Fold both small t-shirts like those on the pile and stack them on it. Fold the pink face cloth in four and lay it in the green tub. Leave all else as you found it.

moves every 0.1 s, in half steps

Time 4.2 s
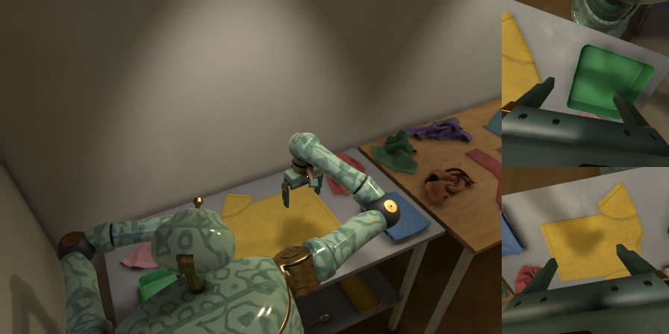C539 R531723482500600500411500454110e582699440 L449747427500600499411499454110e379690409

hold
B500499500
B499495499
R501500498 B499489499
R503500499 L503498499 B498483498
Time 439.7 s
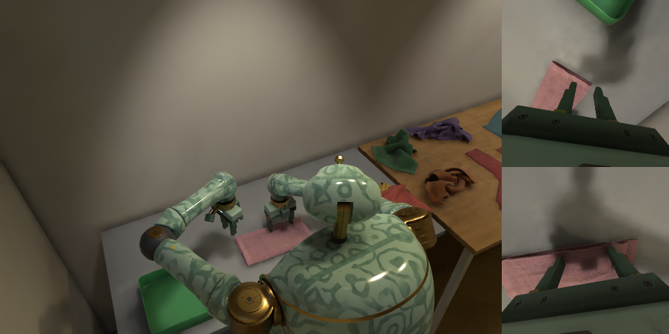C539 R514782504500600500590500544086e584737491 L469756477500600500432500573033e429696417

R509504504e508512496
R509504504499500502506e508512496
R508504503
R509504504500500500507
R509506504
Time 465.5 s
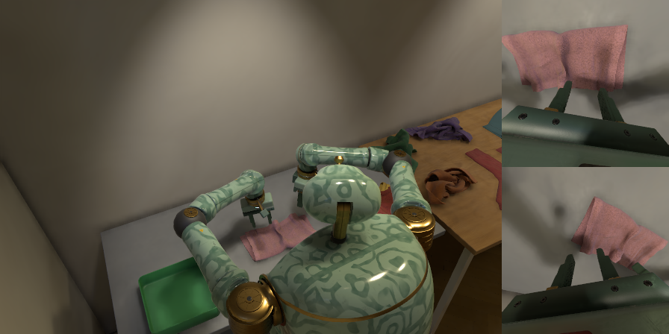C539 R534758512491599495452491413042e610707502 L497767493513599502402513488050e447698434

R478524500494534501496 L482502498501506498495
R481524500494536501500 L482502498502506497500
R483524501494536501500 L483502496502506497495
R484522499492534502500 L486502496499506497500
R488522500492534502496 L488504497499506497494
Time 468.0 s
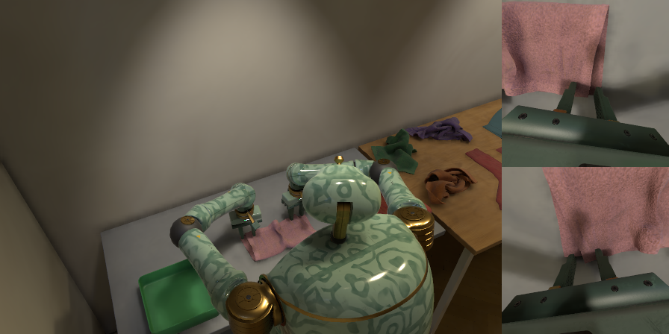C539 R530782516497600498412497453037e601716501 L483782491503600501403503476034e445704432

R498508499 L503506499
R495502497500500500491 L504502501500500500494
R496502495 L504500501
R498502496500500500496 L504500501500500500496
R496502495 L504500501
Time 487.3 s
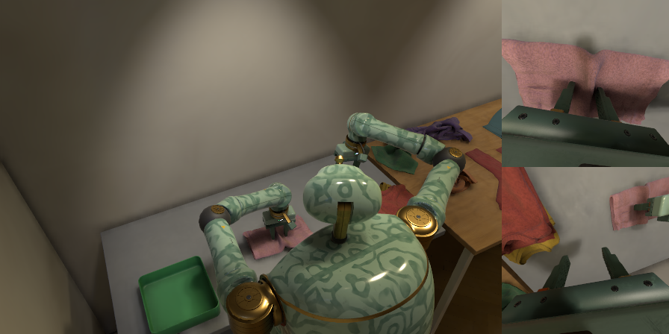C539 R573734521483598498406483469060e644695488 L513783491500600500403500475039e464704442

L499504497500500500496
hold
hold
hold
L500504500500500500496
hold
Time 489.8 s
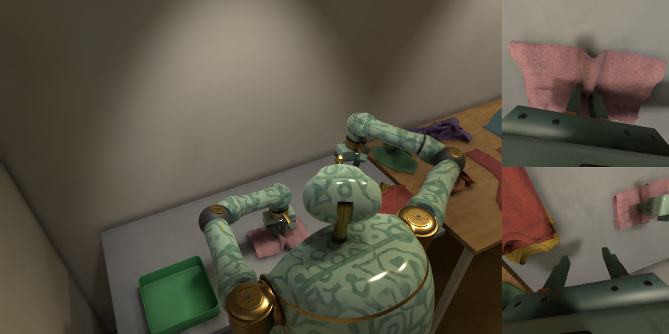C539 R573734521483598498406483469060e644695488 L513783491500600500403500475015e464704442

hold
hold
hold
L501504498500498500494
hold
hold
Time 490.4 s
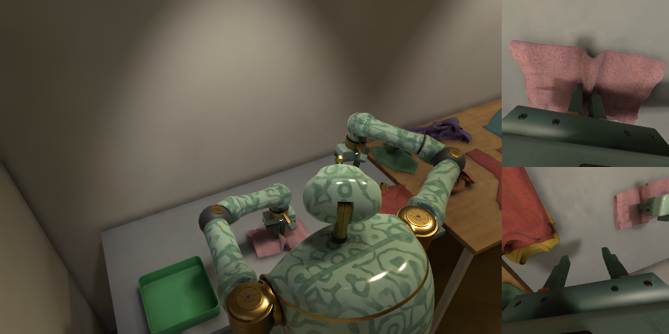C539 R573734521483598498406483469060e644695488 L513783491500600501403500474011e464704442

hold
L500504500498500499494
hold
hold
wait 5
L499494497
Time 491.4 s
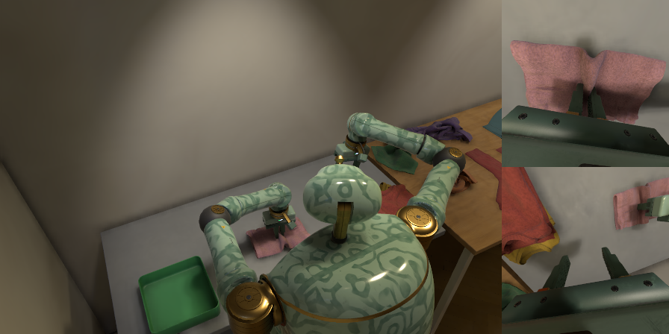C539 R573734521483598498406483469060e644695488 L513783491500600500403500474010e464704442

L499486497
L500480500500500500500e499478502
L500474500e501476503
L501470498
L501468498
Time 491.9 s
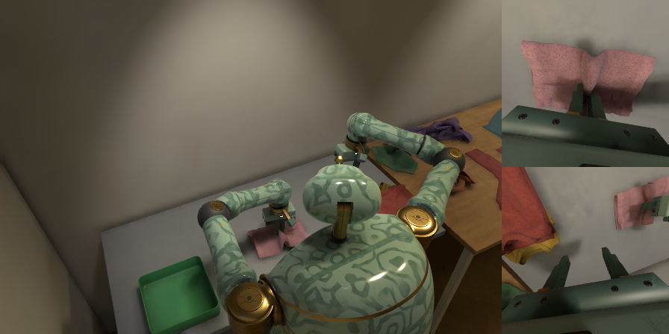C539 R573734521483598497406483469060e644695488 L513778491500600500403500474010e463699442

L501468498
L500466500
L500466500
L500464500
L499462497
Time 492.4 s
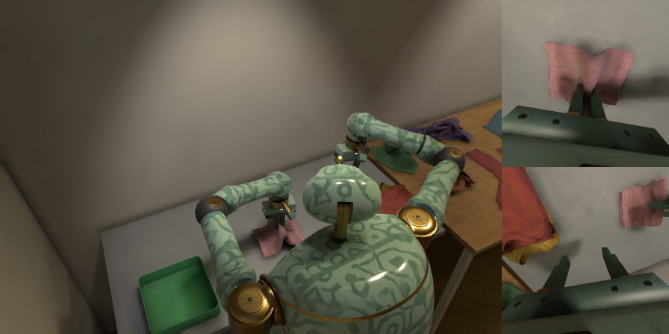C539 R573734521483598497406483469060e644695488 L513769491500600500403500474010e463694442

L499460497
L499462497
L499460497
L498462499
L498462499
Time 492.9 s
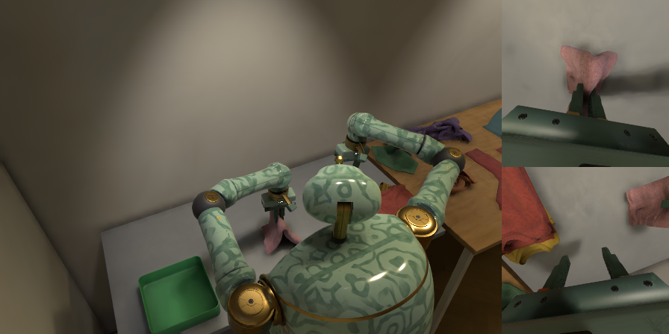C539 R573734521483598497406483469060e644695488 L512759490500600500403500474010e462687441

L498462496
L498462496
L498464496
L498466496
L496468495
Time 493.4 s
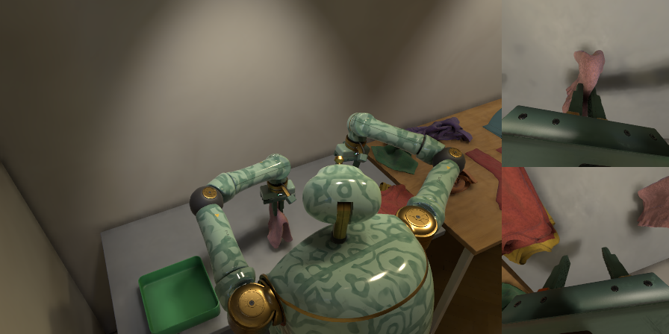C539 R573734521483598497406483469060e644695488 L512750490500600500403500474010e461682439

L495470497
L493472496
L494474494
L496476495
L496478495
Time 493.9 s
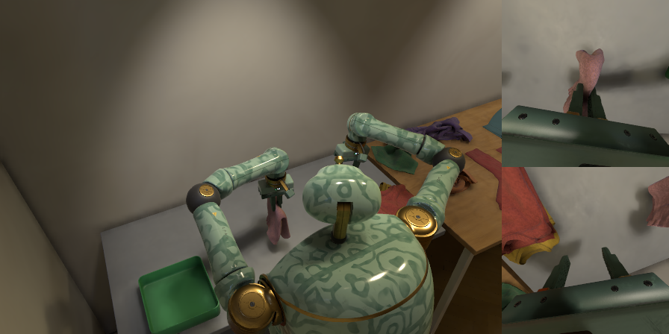C539 R573734521483598497406483469060e644695488 L510743489500600500403500474010e460677438

hold
hold
hold
hold
L501498498
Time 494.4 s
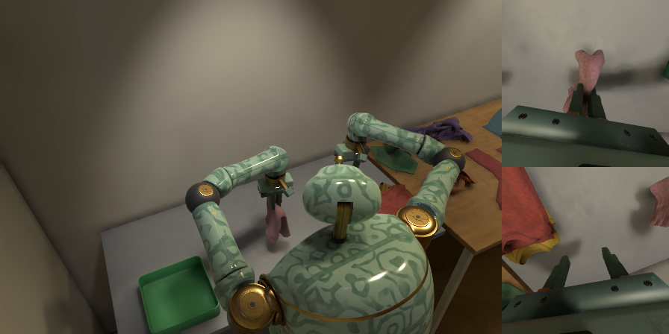C539 R573734521483598497406483469060e644695488 L510741489500600500403500474010e459676437

hold
hold
hold
hold
hold
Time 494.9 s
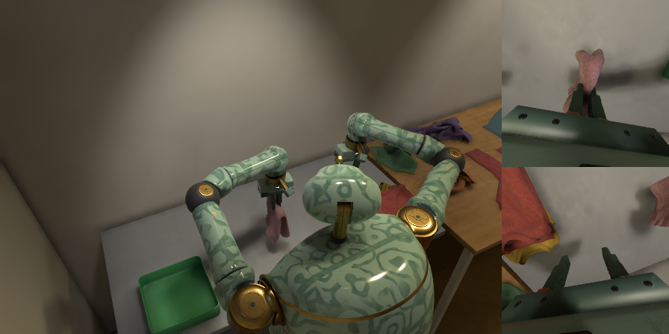C539 R573734521483598497406483469060e644695488 L510741489500600500403500474010e459676437

hold
L498498499
L492494495501500498500
L484488487502500497500
L478486483503500495500
L474486481
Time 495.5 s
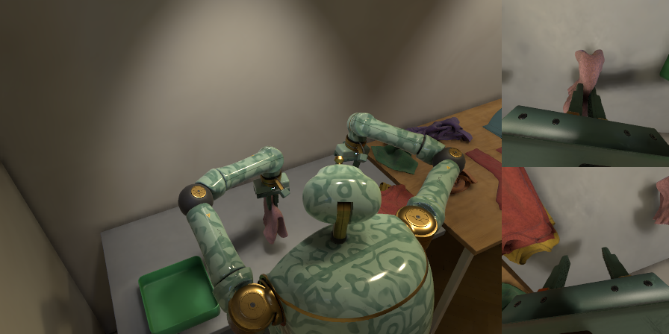C539 R573734521483598497406483469060e644695488 L506739486502600501403502474010e455675435

L473488480501498496500
L474488478501498496500
L472488477502498494500
L470490476
L467490474501500496500
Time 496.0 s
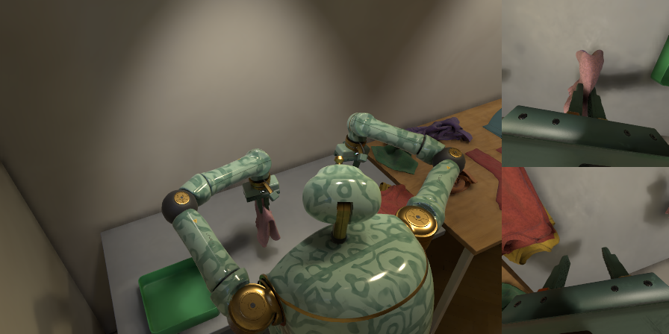C539 R573734521483598497406483469060e644695488 L499737480506600502404506473010e446674428

L465492473501500496500
L465492470502498497500
L465492470502498497500
L463492469501500496500
L463494469502500494500
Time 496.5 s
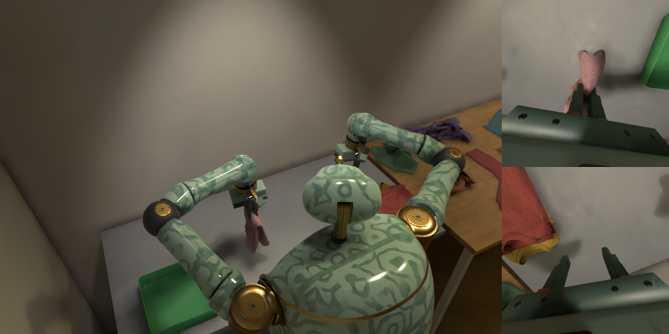C539 R573734521483598497406483469060e644695488 L489735473509599504404510473010e435674419

L463494466
L461494465501498496500
L461494465501498496500
L460496466501500496500
L458496465501500496500
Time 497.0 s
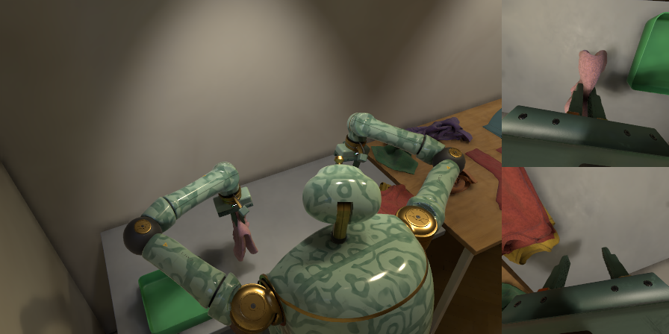C539 R573734521483598497406483469060e644695488 L479734464513599505405514473010e426676407

L458498465501498496500
L459498464502498497500
L459498464502500497500
L458498465501500496500
L460498466501500496500
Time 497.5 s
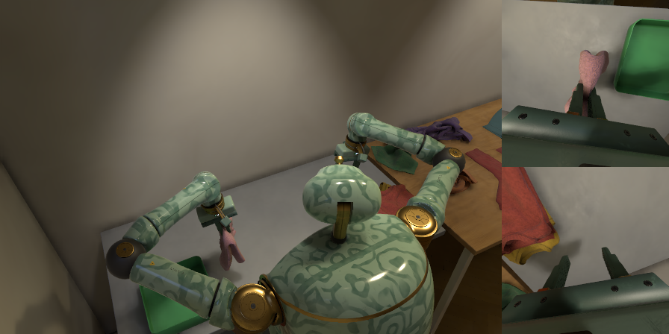C539 R573734521483598497406483469060e644695488 L468734455516598507406518472010e419679393

L460498466501498496500
L460498466502498494500
L460500466
L461502468502500497500
L463502469502500497500
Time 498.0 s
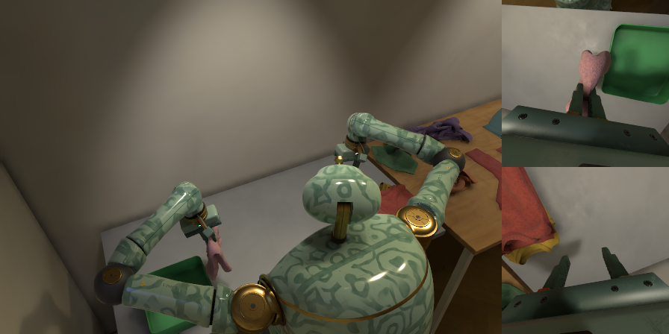C539 R573734521483598497406483469060e644695488 L457734447520598509406522472010e414683378

L462500470501500496500
L464500471501498496500
L465502473501498496500
L465502473502500497500
L467502474502500497500
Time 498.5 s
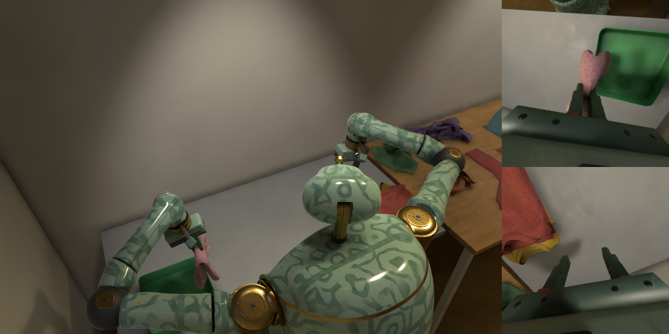C539 R573734521483598497406483469060e644695488 L448734440523597510407525472010e413688366

L470502476502498494500
L472504477
L471504479501500496500
L473502480502500497500
L476502482503498495500
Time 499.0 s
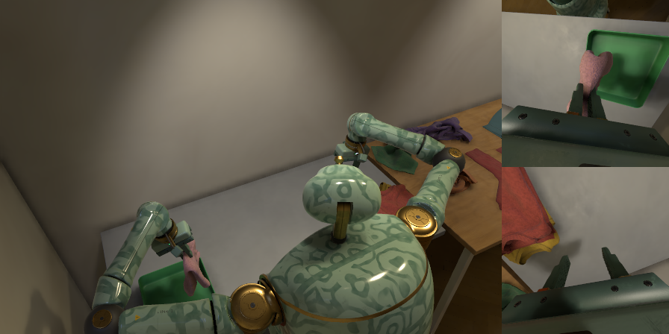C539 R573734521483598497406483469060e644695488 L440735434527596512409529472010e413691358

L479502484
L488502490
L496500495499500497500
hold
L500498500
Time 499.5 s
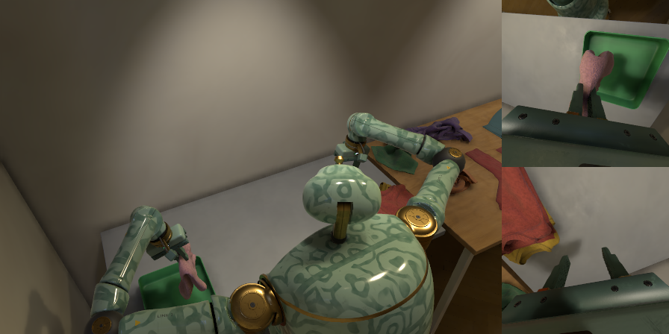C539 R573734521483598497406483469060e644695488 L438736433529595512409531471010e414692354

hold
hold
hold
hold
hold
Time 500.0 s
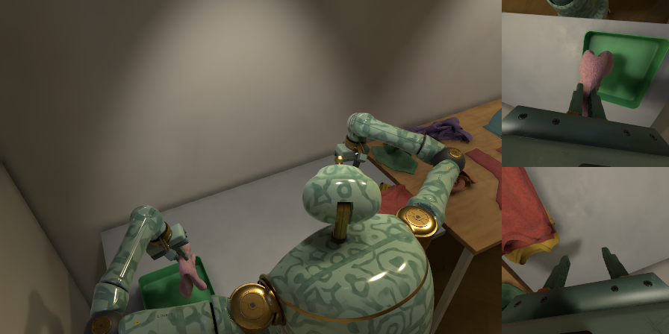C539 R573734521483598498406483469060e644695488 L438736433528595512409531471010e414692354

hold
hold
hold
hold
hold
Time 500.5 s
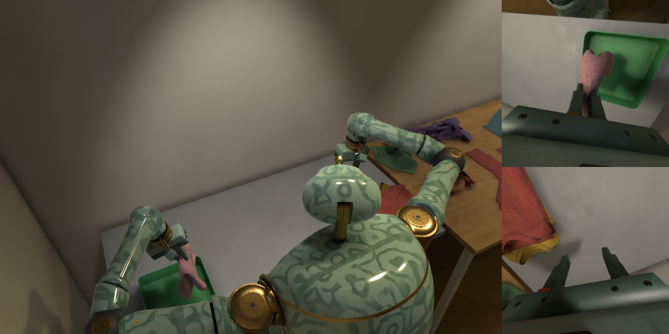C539 R573734521483598497406483469060e644695488 L438736433528595512409531471010e414692354

hold
hold
hold
hold
hold
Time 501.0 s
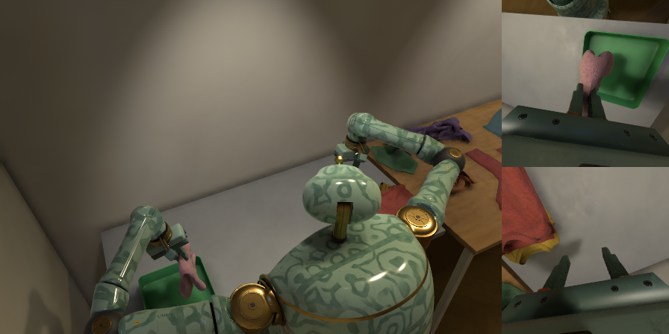C539 R573734521483598497406483469060e644695488 L438736433528595512409531471010e414692354

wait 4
L500508500502500497500
L500516500503500495500
L498524499504500493500
L499526497504500491500
L499526497504500491500
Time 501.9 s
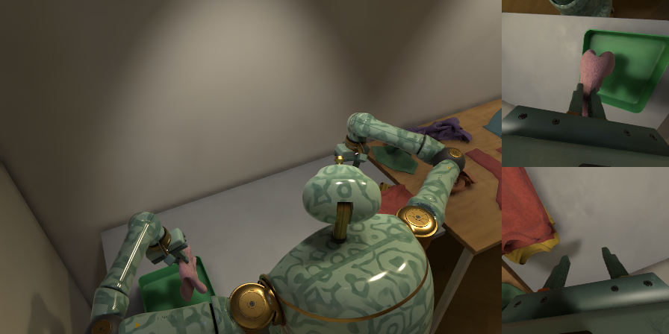C539 R573734521483598497406483469060e644695488 L438740433533593514411536472010e414694353

L500526500504500491500
L502526501505500492500
L504526501505500492500
L509524501504500491500
L512524503504500491500
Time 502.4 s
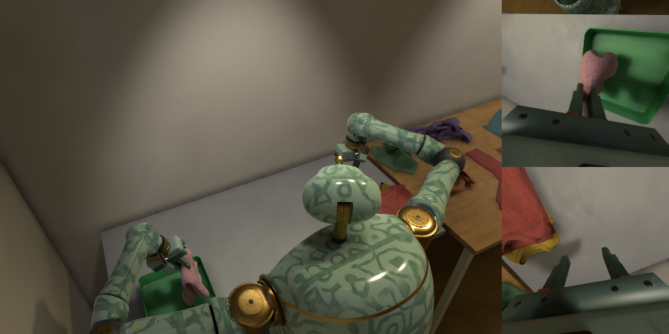C539 R573734521483598498406483469060e644695488 L439747433540590518414543474010e414697351

L514522507
L516520505503500495500
L514518504
L509518504
L505516503
